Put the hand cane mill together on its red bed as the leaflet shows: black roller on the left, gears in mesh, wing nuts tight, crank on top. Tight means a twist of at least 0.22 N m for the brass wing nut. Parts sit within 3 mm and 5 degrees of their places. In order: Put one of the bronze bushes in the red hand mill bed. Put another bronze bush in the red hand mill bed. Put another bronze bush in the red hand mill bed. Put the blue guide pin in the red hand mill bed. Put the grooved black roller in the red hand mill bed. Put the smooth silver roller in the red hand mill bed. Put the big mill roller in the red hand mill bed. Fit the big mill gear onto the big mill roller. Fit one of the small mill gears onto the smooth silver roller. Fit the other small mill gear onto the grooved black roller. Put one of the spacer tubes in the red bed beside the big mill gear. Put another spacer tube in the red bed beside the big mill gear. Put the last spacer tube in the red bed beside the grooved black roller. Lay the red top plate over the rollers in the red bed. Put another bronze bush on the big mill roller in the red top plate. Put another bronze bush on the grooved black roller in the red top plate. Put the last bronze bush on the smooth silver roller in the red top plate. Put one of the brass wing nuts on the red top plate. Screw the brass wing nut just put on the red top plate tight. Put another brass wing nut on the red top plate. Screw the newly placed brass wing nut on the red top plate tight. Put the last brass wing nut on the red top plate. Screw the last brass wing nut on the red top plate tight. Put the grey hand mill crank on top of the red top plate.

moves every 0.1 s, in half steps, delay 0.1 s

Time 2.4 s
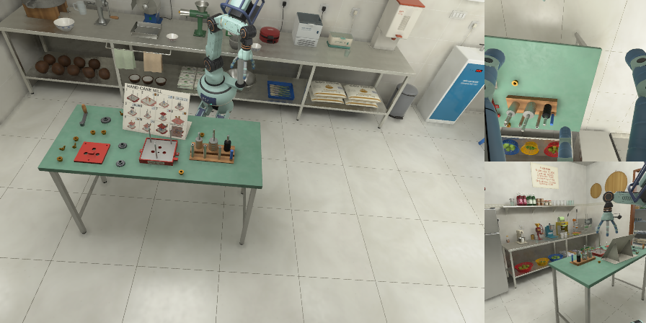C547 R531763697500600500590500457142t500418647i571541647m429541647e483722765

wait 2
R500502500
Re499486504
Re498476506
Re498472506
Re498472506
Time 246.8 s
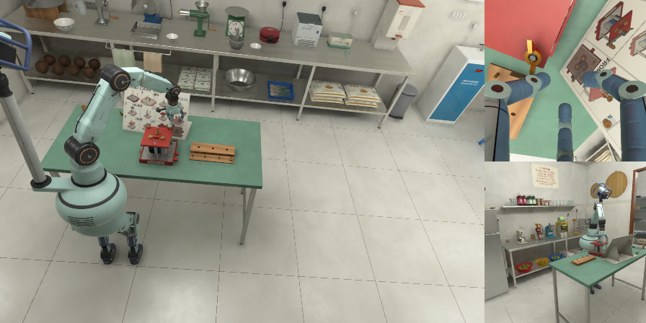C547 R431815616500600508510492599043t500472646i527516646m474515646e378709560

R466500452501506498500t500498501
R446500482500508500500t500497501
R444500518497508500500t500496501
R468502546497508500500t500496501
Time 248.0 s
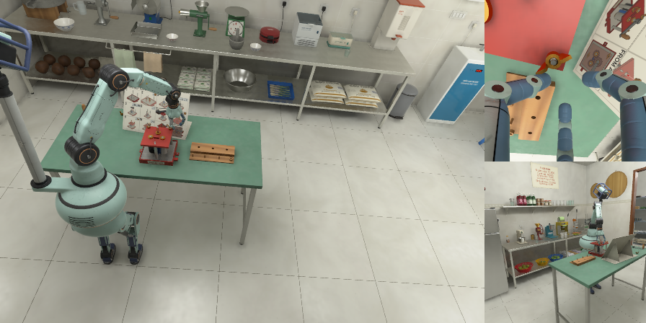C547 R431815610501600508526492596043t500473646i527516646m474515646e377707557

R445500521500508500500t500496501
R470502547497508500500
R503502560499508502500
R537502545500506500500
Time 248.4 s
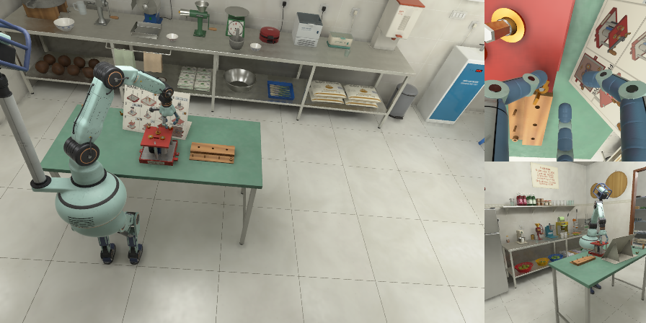C547 R423815615502600507531493595047t500466647i527516646m474515646e372705557

R560502517501506498500
R555502479503508500500t500504499
R535500449502508501500
R498500442500506500500t500501500
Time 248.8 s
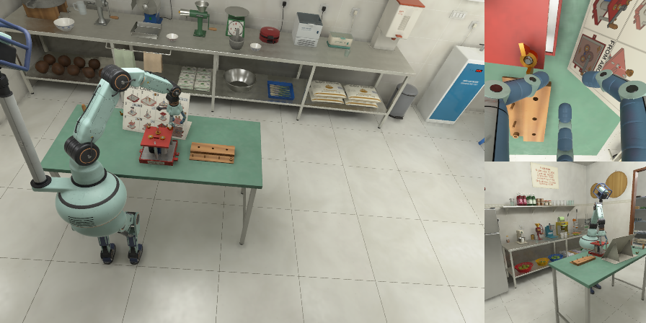C547 R433816615502600508537492593045t500471646i527516646m474515646e378710560

R463500453498506499500
R446500485498508499500t500497501
R446500522500508500500t500496501
R472502549500506500500t500496501
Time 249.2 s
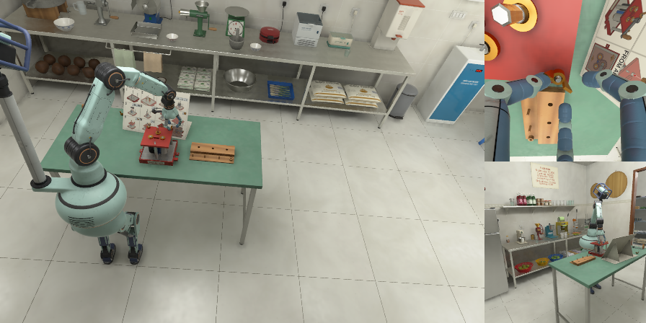C547 R426816609503600507542492591044t500471646i527516646m474515646e374704555

R506502559500506500500
R538502543499508502500
R559502514500508500500t500503499
R554502478503508500500t500504499
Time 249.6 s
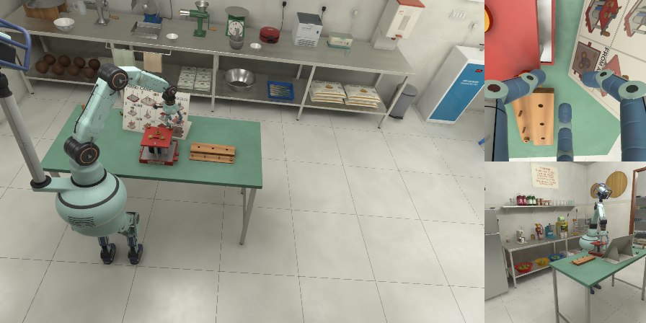C547 R429816618503600506547493588048t500465648i527516646m474515646e375708561

R531500448503508500500t500504499
R495500446500506500500t500502499
R466500462500506500500t500500501
R464500481498516499500t500498501
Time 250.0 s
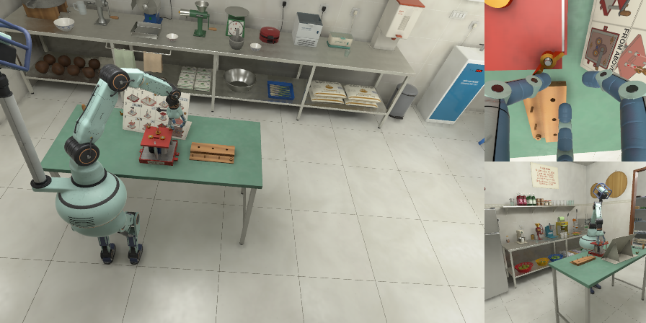C547 R433816609503600507551492585043t500473645i527516646m474515646e378707557

R480500493498528499500
R491500498500534500500t500496501
R494502501499534502500t500495501
R494500501499536502500t500495501
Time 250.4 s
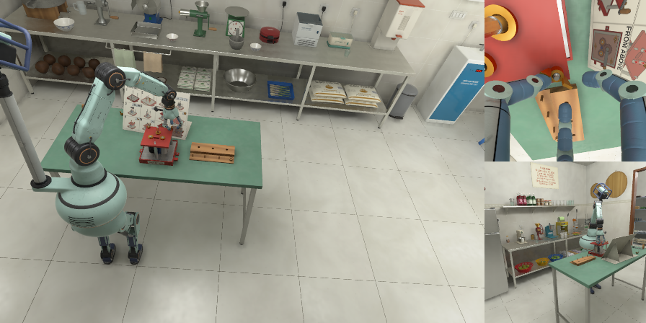C547 R429816607505600506568492573043t500472646i527516646m474515646e374705555

R493500502500536500500t500495501
R495500504500536500500t500495501
R495500506500536500500
R495500506500536500500
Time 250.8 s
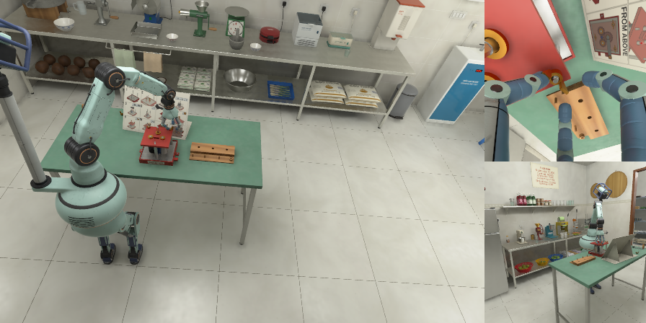C547 R429816607506600504585492553045t500470646i527516646m474515646e374705556

R495500506500538500500t500496501
R497500510500538500500
R499502512502536501500
R499502512502538501500
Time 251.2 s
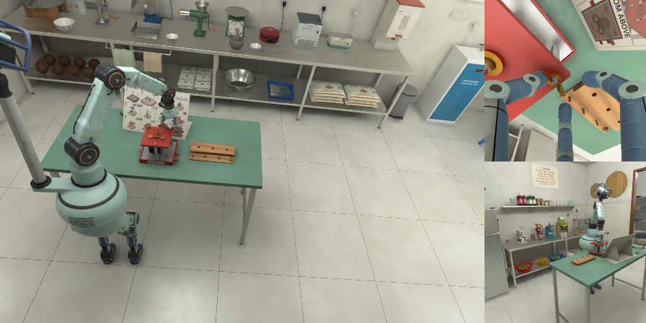C547 R429816607507600502596493528046t500469647i527516646m474515646e374705557

R500500513501538498500
R503500517501538498500
R504500518503538500500t500498500
R503500520503528500500t500499500
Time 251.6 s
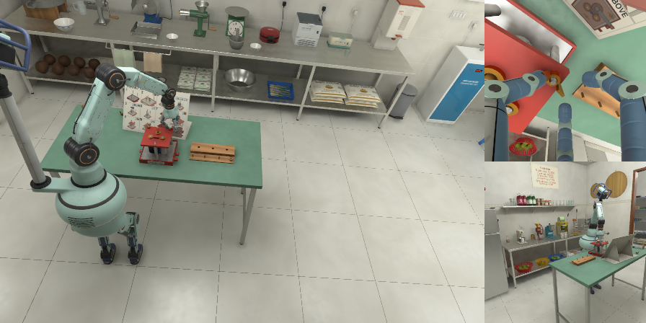C547 R429816606507600499600493503047t500467647i527516646m474515646e374706557

R502500521501516498500
Rt500500501
R503500522t500501500
hold
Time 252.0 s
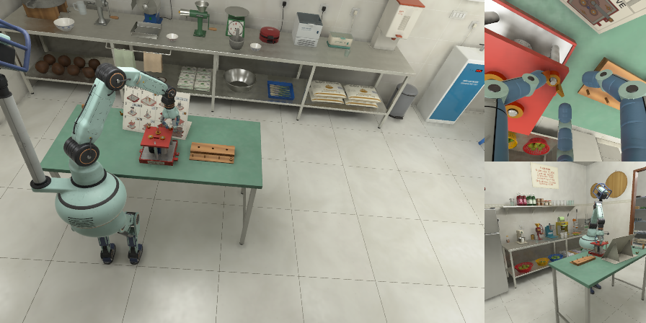C547 R429816606507600498600493495047t500467647i527516646m474515646e374706558

R502500514504500498500t500502500
R500498497504490498500
R498496486503486500500t500502500
hold
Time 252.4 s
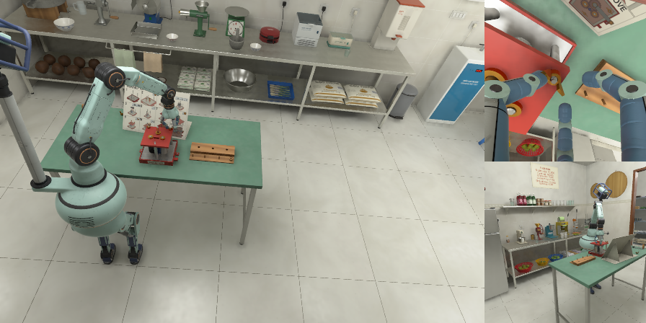C547 R429816605507600500600493501046t500468647i527516646m474515646e374705557

hold
hold
hold
R500478500
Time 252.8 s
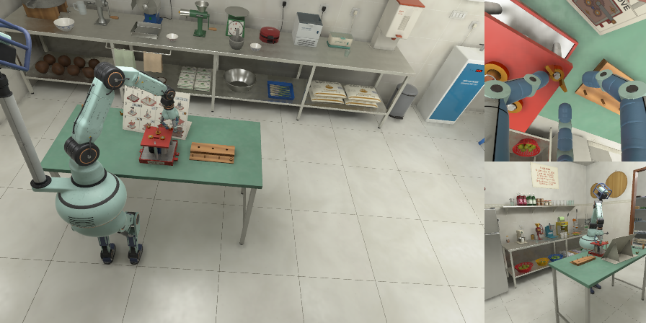C547 R429816604507600500600493503046t500469647i527516646m474515646e373704555

R497454500t500505499i496498500m504498500
R477448501
R450454503i496498500
R419466505500504500500t500504499i496497499m504498499
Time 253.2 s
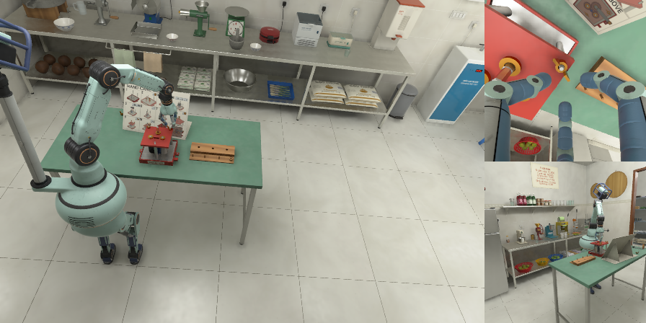C547 R426807604507600500600493503038t500473646i524514646m476513646e370701552

R394482509500506500500t500499500i500499500m500501500
R385496514499506502500t500503499i495497498m505497498
R383504520499506502500t500499501i501500501m499500501
R384514526499506502500m499500501
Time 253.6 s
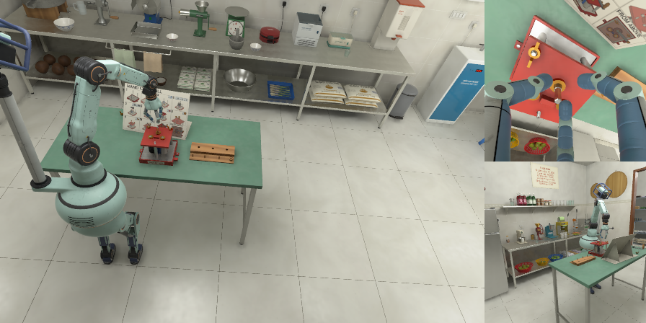C547 R403804607508600500600492499033t500475646i521512645m479512645e358695548

R386520530500506503500
R389522532502506501500
R389524535502506501500
R391528539500506503500
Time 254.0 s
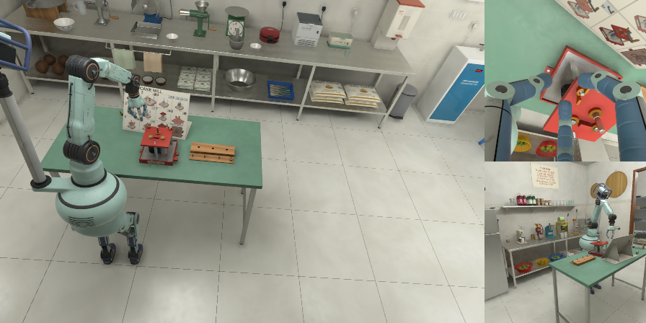C547 R378808613508600500599492494036t500474647i522513647m478513647e350694548

R395532544499506502500
R398536551500506500500
R401540556502506501500
R406544560502506501500
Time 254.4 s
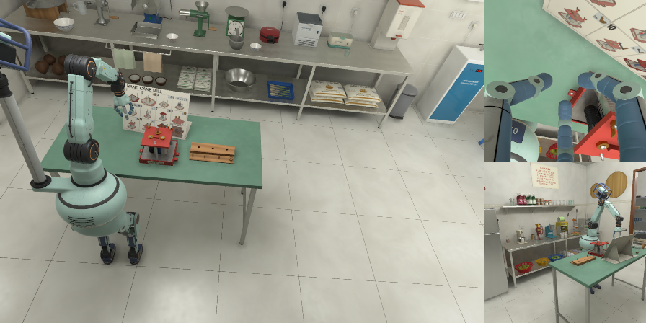C547 R355815623509600499599491490036t500474647i523513647m478513647e344697556

R412546565502506501500
R419548572502506501500
R425552579502508501500
R434554586502506501500
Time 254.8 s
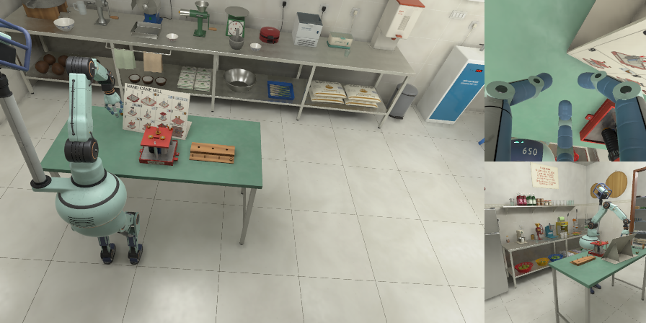C547 R336825638509600498598491485036t500474647i523513647m478513647e337707570

R449554589502506501500
R469552592
R489550596503502502500
R507548595
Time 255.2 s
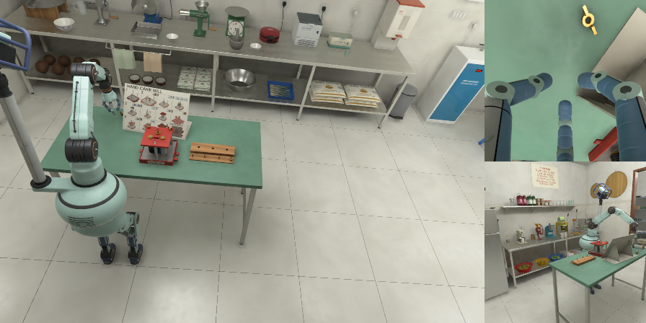C547 R326836658509600498598491481036t500474647i523513647m478513647e331725585

R517546587502500501500
R522538568
R522526544
R517514520
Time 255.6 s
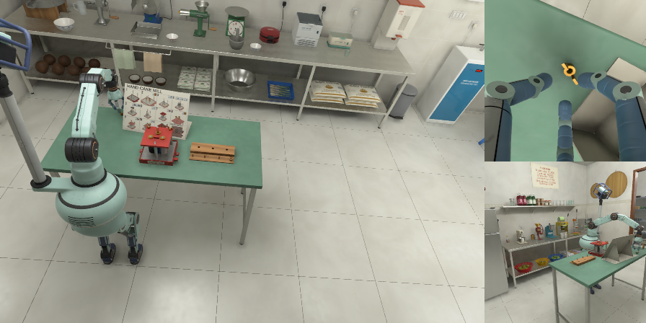C547 R329844674508600498598492481036t500474647i523513647m478513647e332745597

hold
hold
hold
R500510497501496498500
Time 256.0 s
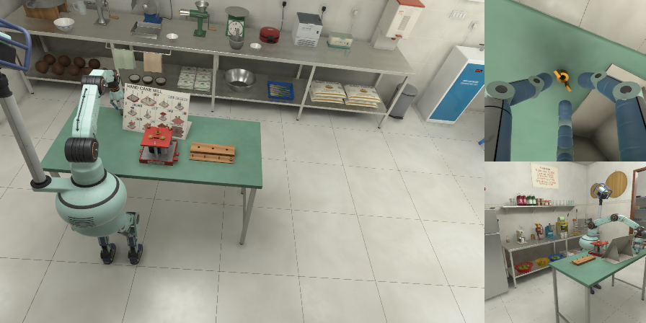C547 R330846676508600499598492481036t500474647i523513647m478513647e333749598

R500522493501494498500
R499532494500494500500
R500536497t500505500i495498500m504498500
R500532500
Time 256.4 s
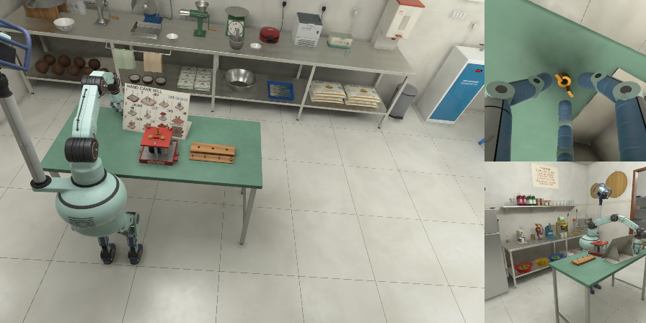C547 R330851675508600499598491484036t500474647i523513647m478513647e332750598

R500522500t500505500i495497500m505498500
R501512498t500505500i495497500m505497500
Rt500505500i495497500m504497500
Rt500505500i495497500m504497500
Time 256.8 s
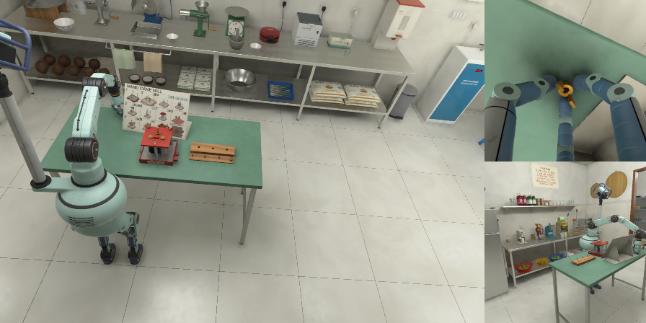C547 R330855675508600499598492484022t500481647i517510647m483510647e332753599

Rt500505500i495497500m505497500
Rt500505500i499499500m505498500
Rt500499500m506497500
Rt500502499i495497498m503499498
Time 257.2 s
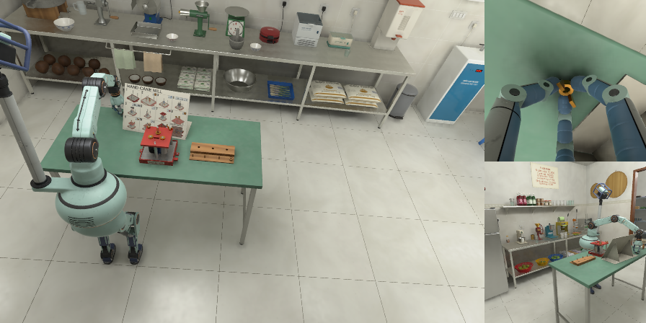C547 R330855675508600499598492484015t500485647i515508648m486508648e332752599

Rt500505498i490494496m507496496
Rt500509496i486493493m510495494
Rt500509495i486492492m512494493
R500498500t500509496
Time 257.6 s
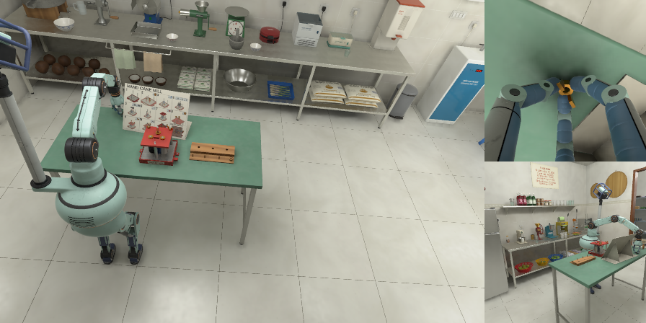C547 R330855675508600499598492484013t500486646i513507647m487506647e332753599

R496482499
R490464493t500508497i487493493
R485450469
R482444440500502500500
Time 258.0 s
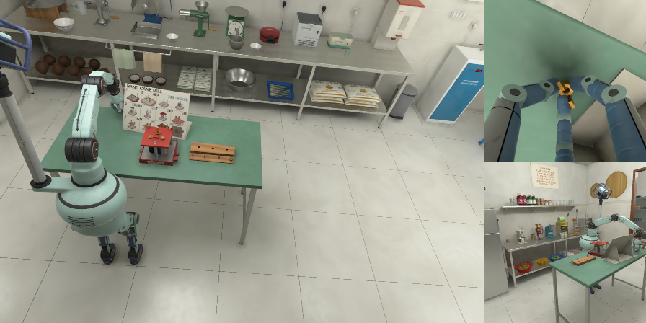C547 R329850673508600499598492484013t500486646i513507647m487506646e332749598

R488442419500504500500
R498444409498504499500
R513444405498504499500t500508496m512496494
R527444406497506500500
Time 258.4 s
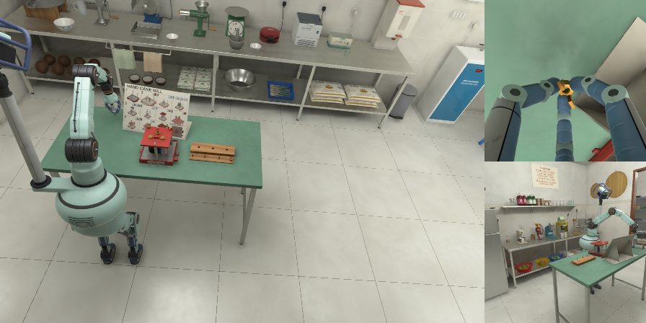C547 R327838655509600500598491482013t500486647i513507647m487506646e331728588

R540446405497506500500
R546448407497506500500
R552448409498506499500
R555450412498506499500
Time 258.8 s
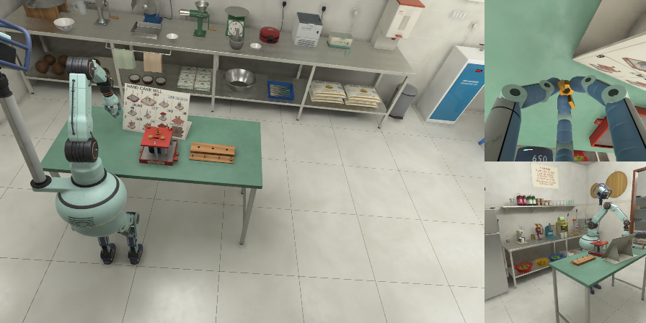C547 R336826634509600499597492478013t500486646i513507647m487506646e335709572

R561454414497506500500
R566458414497506500500
R570460415500506500500
R575464416
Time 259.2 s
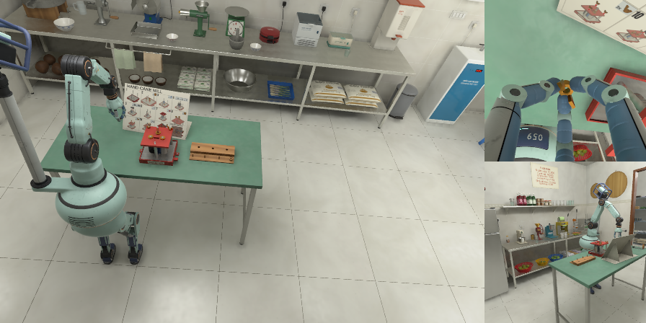C547 R350816615508600499596492474013t500486646i513507647m487506646e341697555

R578470418498504499500
R583474422498506499500m512497494
R586480424498506499500
R590484425498506499500
